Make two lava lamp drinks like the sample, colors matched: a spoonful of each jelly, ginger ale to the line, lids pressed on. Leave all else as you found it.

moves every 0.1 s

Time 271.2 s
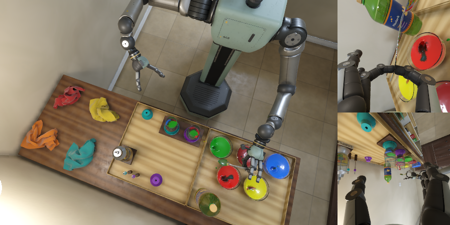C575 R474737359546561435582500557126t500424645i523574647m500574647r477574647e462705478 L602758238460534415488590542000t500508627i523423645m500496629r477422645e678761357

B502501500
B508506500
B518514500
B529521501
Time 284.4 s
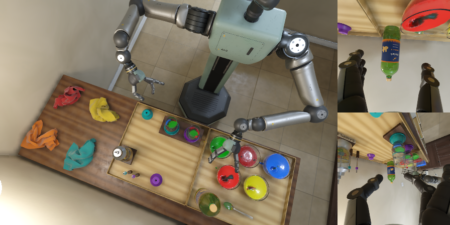C575 R470737339546561435582500558048t500466645i523603629m500532646r477603629e457705459 L571759245465540415592500462126t500576645i523426647m500426646r477426647e682722309

L481512458488500504500
L478513454487500505500
L481511461488500505500e462505489
L487507475492500503500
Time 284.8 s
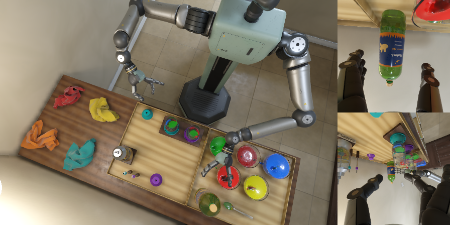C575 R469737339546561435582500558048t500466645i523603629m500532646r477603629e457705459 L563764229463525410592500462126t500576645i523426647m500426646r477426647e667722303

L494502488496500502500
hold
hold
hold
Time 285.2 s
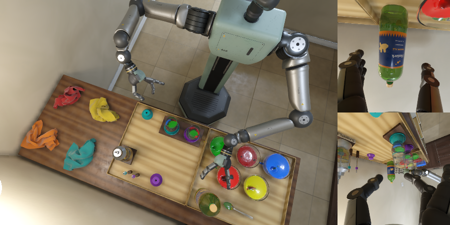C575 R470737340546561435582500558048t500466645i523603629m500532646r477603629e458706459 L561764225463521410593500462126t500576645i523426647m500426646r477426647e663723303

hold
hold
hold
L501499501
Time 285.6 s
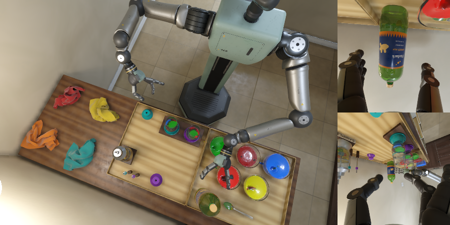C575 R470737339546561435582500558048t500466645i523603629m500532646r477603629e458705459 L561765225463521410592500462126t500576645i523426647m500426646r477426647e663723303

hold
L501499501
hold
hold
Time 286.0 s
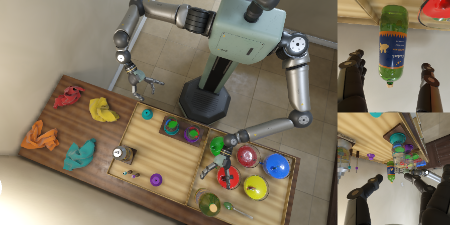C575 R470737339546561435582500558048t500466645i523603629m500532646r477603629e458705459 L561765225463521410592500462126t500576645i523426647m500426646r477426647e663723303

L498501496
L495504490
L492507482499500500500
L489508476
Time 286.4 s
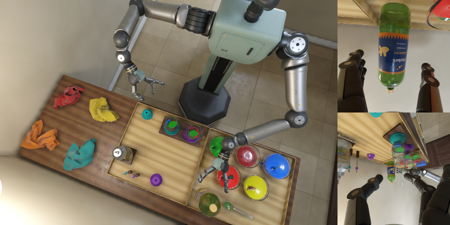C575 R470737339546561435582500558048t500466645i523603629m500532646r477603629e458705459 L557767219463520409592500462126t500576645i523426647m500426646r477426647e659725303

L488509473
L488508471
L489506471
L490505471
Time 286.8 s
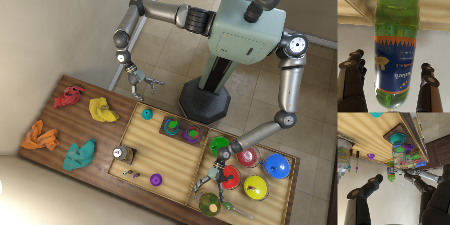C575 R470737339546561435582500558048t500466645i523603629m500532646r477603629e458705459 L551771207463520409593500462126t500576645i523426647m500426646r477426647e647728303

L491503473
L492501476e468497501
L494498482e473496501
L497497489
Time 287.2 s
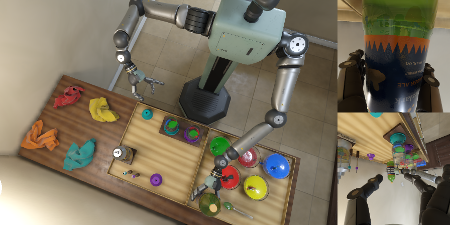C575 R469737339546561435582500558048t500466645i523603629m500532646r477603629e458705459 L548772197463520409593500462126t500576645i523426647m500426646r477426647e635727304

L500499496
Lt500499500
hold
Li500502500m500502500r500502500
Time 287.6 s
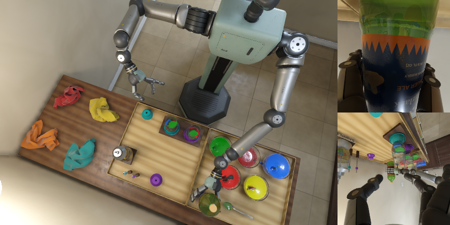C575 R470737339546561435582500558048t500466645i523603629m500532646r477603629e458705459 L547772196463521409593500462126t500576645i523426647m500426646r477426647e633727304

Li500505500m500506500r500505500
Lr500505500
Li500504500m500505500r500505500
Li500504500m500505500r500505500
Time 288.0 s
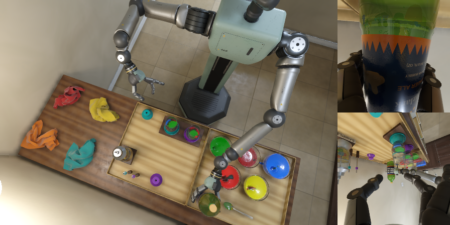C575 R470737339546561435582500558048t500466645i523603629m500532646r477603629e458705459 L547772196463521409592500462125t500576645i523432647m500433647r477433647e633727304

Li500504500m500505500r500505500
Li500504500m500505500r500504500
Li500504500m500505500r500504500
Li500504500m500505500r500504500
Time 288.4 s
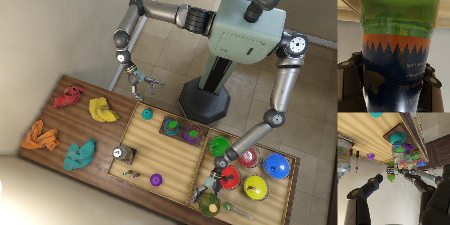C575 R470737339546561435582500558048t500466645i523603629m500532646r477603629e458705459 L547772196463520410592500462119t500576645i523437647m500440647r477438647e633727304

Li500503500m500505500r500504500
Li500503500m500505500r500504500
Li500503500m500505500r500504500
Li500503500m500505500r500504500
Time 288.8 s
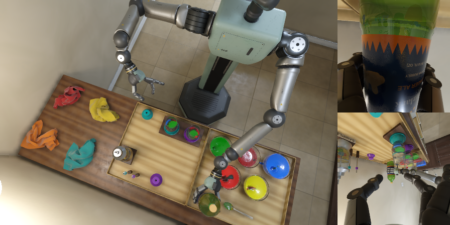C575 R470737339546561435582500558048t500466645i523603629m500532646r477603629e458705459 L547772196463520410592500462114t500576645i523441647m500445647r477443647e633727304

Li500504500m500499500r500504500
Lm500499500r500504500
Li500504500r500504500
Li500504500r500499500
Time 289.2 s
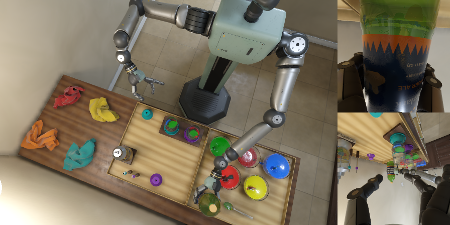C575 R470737339546561435582500558048t500466645i523603629m500532646r477603629e458705459 L547772196463520410592500462114t500576645i523444647m500444647r477446647e633727304

Lt500492503i500503500m500504500r500503500
Lt500473507i500511501m500514501r500513501
Lt500455506i500521500m500522500r500522499
Lt500454504i500525500m500525500r500525499
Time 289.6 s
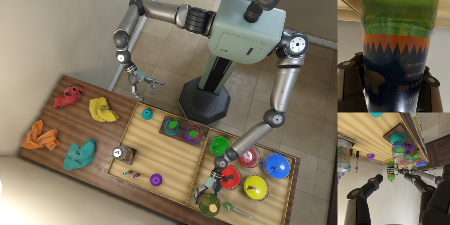C575 R470737339546561435582500558048t500466645i523603629m500532646r477603629e458705459 L547772196463520409592500462095t500560649i523447647m500448647r477450647e633727304

Lt500460500i500528498m500528498r500528497
Lt500462496i500528497m500528497r500528497
Lt500464496i500527497r500526497
hold
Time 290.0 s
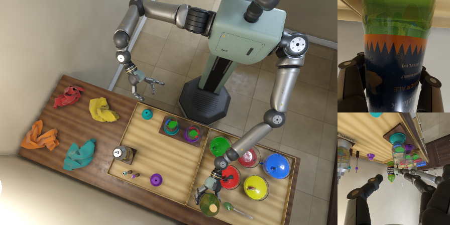C575 R470737339546561435582500558048t500466645i523603629m500532646r477603629e458705459 L547772196462520410592501462082t500552648i523451647m500452647r477454647e633727304

hold
L500494503
L500490503
L500481503
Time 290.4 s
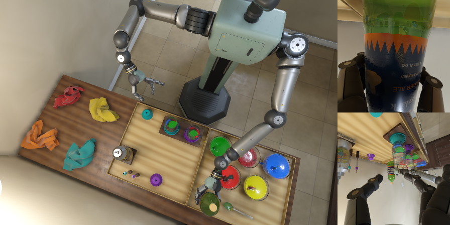C575 R469737339546561435582500558048t500466645i523603629m500532646r477603629e458705459 L547772196463521410592500462082t500552648i523451647m500452647r477454647e634727304

R502497502 L500471503
R507493499504503497500 L502458506t500467498i500521498m500522498r500522498
R513487495509506492500 L505448511
R521480488515511487500 L507447516500500500500
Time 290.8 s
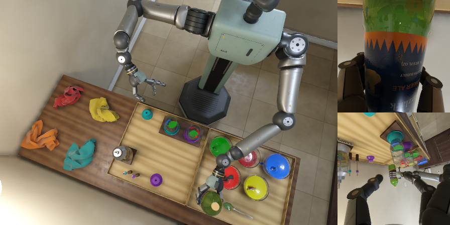C575 R472734336547563438585487552048t500466645i523603629m500532646r477603629e456703456 L548757199463520409592500462081t500551648i523450647m500452647r477453647e642722301

R526474483520515483500 L508451517501501499500
R529471479523516480500 L508460523502504497500e527481495
R529471478524517480500 L509469528503508495500e532483498
R529471479524518481500 L509479535505512492500e534483500
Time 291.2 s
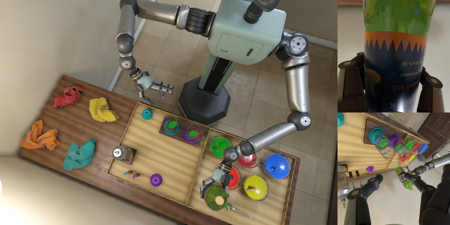C575 R484723326552568448585450519048t500466645i523603629m500532646r477603629e451688443 L551745209457525413589495454081t500551648i523450647m500452647r477453647e656715299

R529470480524519482500 L511484541506515490500e536485503
R529471480525519483500 L511486543506516490500e533484504
R529471480526519484500 L512487544506517489500e530483505
R529471479526520485500 L511487542507517489500e522480504
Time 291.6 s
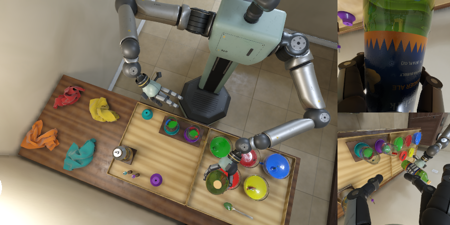C575 R494712318555572458571433479048t500466645i523603629m500532646r477603629e451672427 L555743225444537426576487437081t500550648i523450647m500452647r477453647e671708301

R528471478526520486500 L511487542507516489500e519481504
R528472479527520487500 L511487542507516489500e516479503
R528471480527521488500 L511488542507516489500e513478503
R529471480527521489500 L511487542507516488500e508479502
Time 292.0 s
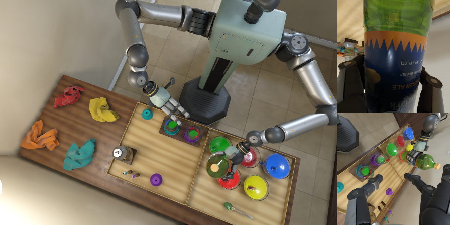C575 R507699306559575471540441430048t500466645i523603629m500532646r477603629e456659409 L560740245436554446553482417081t500550648i523450647m500451647r477453647e680701303

R528472480526521490500e512485473 L510486542506516488500e505480501
R528472480527521492500e529478454 L511488542507516488500e502481500
R527471479528520493500e536475449 L510487542507516488500e500481499
R529473478527520494500 L510487541507516489500e497481498
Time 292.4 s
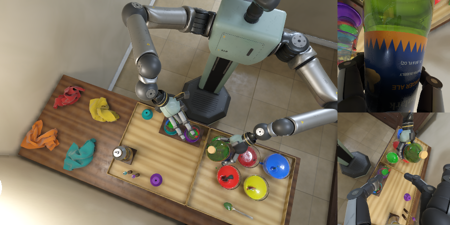C575 R519687296562577482508472404048t500466645i523603629m500532646r477603629e467649390 L564738263436569467529482406081t500550648i523450647m500451647r477453647e684693304

R528477480525520494500 L511488541507517488500e497479499
R525487487519514496500 L510487541506517488500e492481497
R521500494511508498500 L509488539506515488500e490483496
R518510497505504499500 L505489533505512491500e489486496
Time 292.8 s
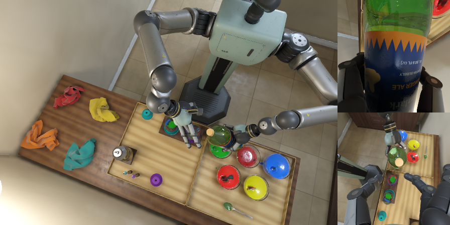C575 R529684290563577490488497401048t500466645i523603629m500532646r477603629e479644376 L569736279442580487503486401081t500550648i523450647m500451647r477453647e683687303

R514516500501502499500 L503490522504508493500e490488496
R511514501 L501492512e491492497
R507510502 Le494495498
R505504502
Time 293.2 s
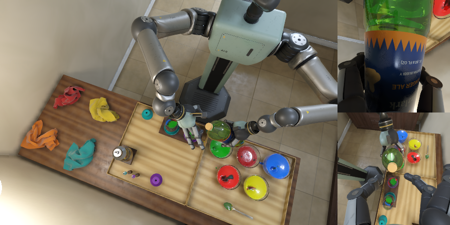C575 R533690289563577490487497401048t500466645i523603629m500532646r477603629e476649374 L569736283444583492498489401081t500550648i523450647m500451647r477453647e681685303

L503493501500500499500
hold
hold
hold
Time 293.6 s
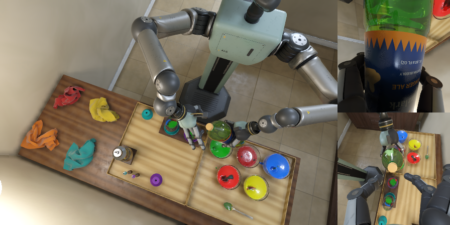C575 R534690289563577489487497401048t500466645i523603629m500532646r477603629e476649374 L569736283444583492498489401081t500550648i523450647m500451647r477453647e682684303

hold
R499499504 L500493503
R499499506
hold
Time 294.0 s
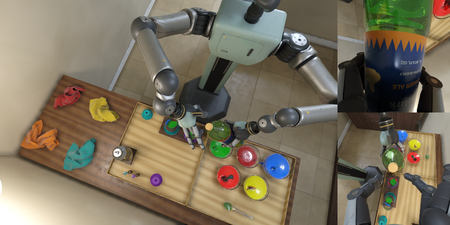C575 R533690290563577489487497401048t500466645i523603629m500532646r477603629e476650374 L569736283444583492498489401081t500550648i523450647m500451647r477453647e681684303

L501493503
R500499503 L501493503
hold
hold
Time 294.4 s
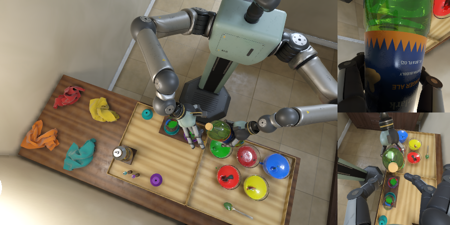C575 R533690290563577489487497401048t500466645i523603629m500532646r477603629e475650375 L569736283444583492498489401081t500550648i523450647m500451647r477453647e681684303

R503503503
R507508502499500499500
R511514502499500498500
R515519502499500497500
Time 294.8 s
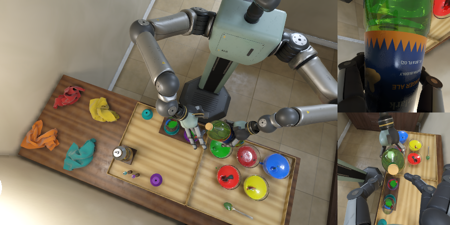C575 R537694289565575489487496401048t500466645i523603629m500532646r477603629e474653374 L569736283444583492498489401081t500550648i523450647m500451647r477453647e681684303

R516519501499500497500
R514516500
R510510501
R508506502t500501500m500499500
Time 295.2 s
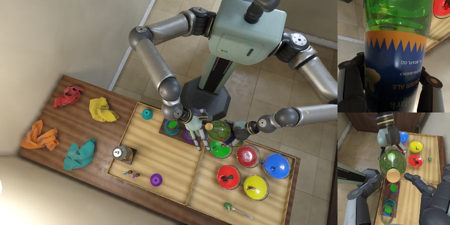C575 R542701288566574489487496401048t500466645i523603629m500532646r477603629e472660372 L569736283444583492498489401081t500550648i523450647m500451647r477453647e681684303

R504502503t500504500m500496500
Rt500505500
R500499503t500505500m500496500
Rt500505500m500496500
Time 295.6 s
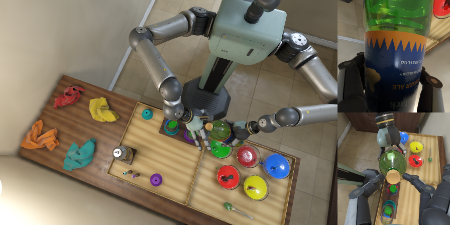C575 R543702288566574488487496401040t500470645i523603629m500528646r477603629e471660372 L569736283444583492498489401081t500550648i523450647m500451647r477453647e681684303

Rt500505500m500496500
Rt500505500m500496500
Rt500505500m500496500
Rt500505500m500496500
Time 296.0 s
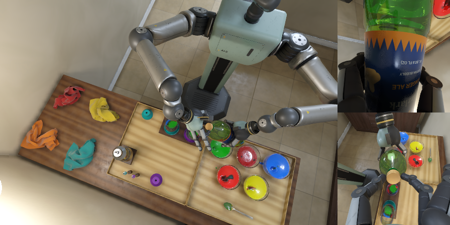C575 R543702288566574488487496401030t500475645i523603629m500523646r477603629e471660372 L569736283444583492498489401081t500550648i523450647m500451647r477453647e681684303

Rt500505500m500496500
Rt500499500m500496500
Rt500511496i500498502m500483494r500498502
Rt500526488i500496503m500463480r500494505
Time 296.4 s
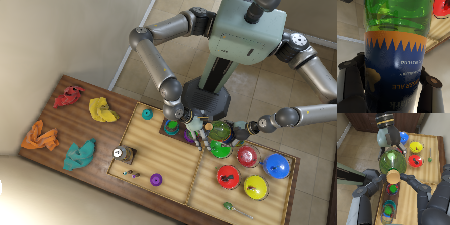C575 R543702288566574488487496401026t500476645i523602629m500520646r477603629e471660372 L569736283444583492498489401081t500550648i523450647m500451647r477453647e681684303

Rt500539478i500494505m500450463
Rt500538478i500494505m500450463r500494505
Rt500538478i500494505r500494505
Ri500494505m500449463r500494505
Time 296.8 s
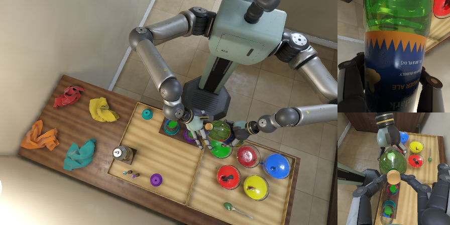C575 R543702288566574488487496401023t500479644i523596634m500519645r477596635e471660372 L569736283444583492498489401081t500550648i523450647m500451647r477453647e681684303

Ri500493504r500493505
Ri500493504
Ri500493504
Ri500493504r500497502
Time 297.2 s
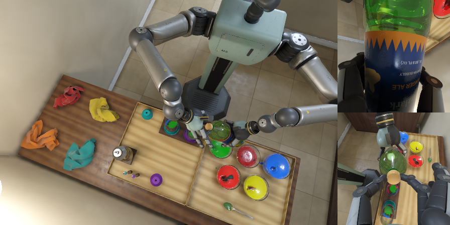C575 R543702288566574488487496401023t500479644i523588640m500519645r477589640e471660372 L569736283444583492498489401081t500550648i523450647m500451647r477453647e681684303

hold
Ri500494503r500497502
Ri500494503r500499501
hold
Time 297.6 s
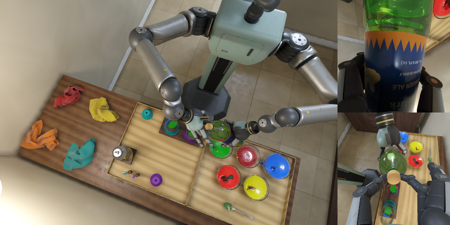C575 R543702288566574488487496401023t500479644i523580644m500519645r477587641e471660372 L569736283444583492498489401081t500550648i523450647m500451647r477453647e681684303

hold
R500497503495495501500r500502499
R500497503490490501500
R500497503488487501500
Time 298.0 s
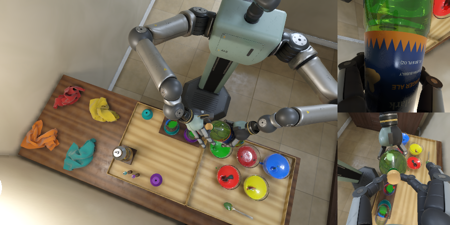C575 R543702288567574488496487401023t500479644i523578645m500519645r477588641e471660372 L569736283444583492498489401081t500550648i523450647m500451647r477453647e681684303

R500498503488486502500
R500498503488487502500
R500498502486485502500
R500497503477475503500e504488502
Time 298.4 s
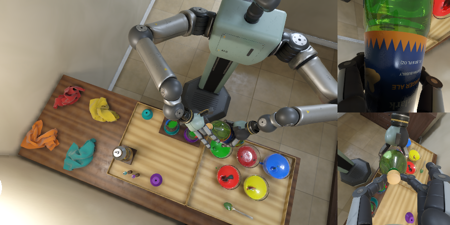C575 R543702288567574488519468407023t500479644i523578645m500519645r477588641e471659373 L569736283444583491499489401081t500550648i523450647m500451647r477453647e681684303

R500497503467464505500
R499497503462459506500
R500498503462459506500
R500498503462460506500
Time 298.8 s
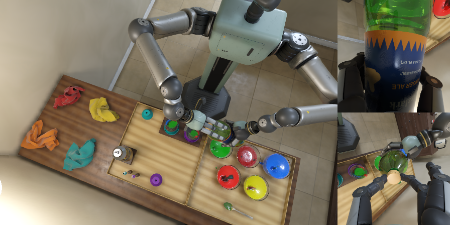C575 R543701288567574488565435462023t500479644i523578645m500519645r477588641e472653375 L569736283444583492498489401081t500550648i523450647m500451647r477453647e681684303

R499498503462459506500
R499498503462459506500e507485505
R500498504462459506500
R500497504462459506500
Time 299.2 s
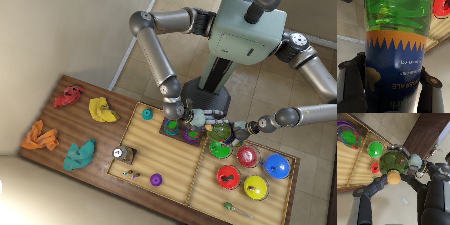C575 R543701289567574488570443542023t500479644i523578645m500519645r477588641e474647379 L569736283444583492498489401081t500550648i523450647m500451647r477453647e681684303

R499497503462459506500
R499498503462459506500
R499498503462459506500
R499498503462459506500
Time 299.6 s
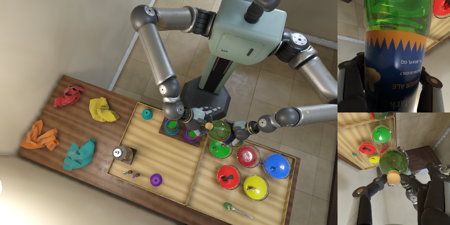C575 R543701289567574489528489595023t500479644i523578645m500519645r477588641e477642380 L569736283444583492498489401081t500550648i523450647m500451647r477453647e681684303

R499498503462460506500e504496499
R499498503462460505500
R499498502462459505500e501502497
R499498502461459506500e501502497
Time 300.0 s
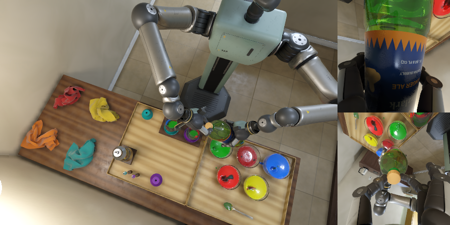C575 R543701289567574489475536590023t500479644i523578645m500519645r477588641e478641381 L569736283444583492497489401081t500550648i523450647m500451647r477453647e681684303

R499498502461459505500e500502497
R499497503462460505500e500502497
R499498503462459505500e500502497
R499498503462459505500e500503497
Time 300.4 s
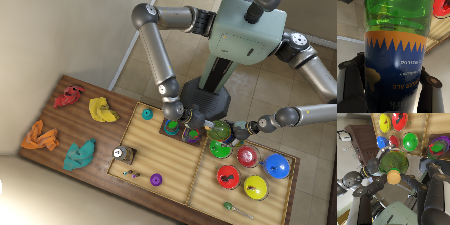C575 R542701289566574489428567518023t500479644i523578645m500519645r477588641e478641381 L569736283444583492498489401081t500550648i523450647m500451647r477453647e681684303

R499497502461459505500e501502497
R500497502462460505500e501501498
R500497502464462505500t500529486m500458475e501501497
R499498503477475503500t500510496m500484494r500501500
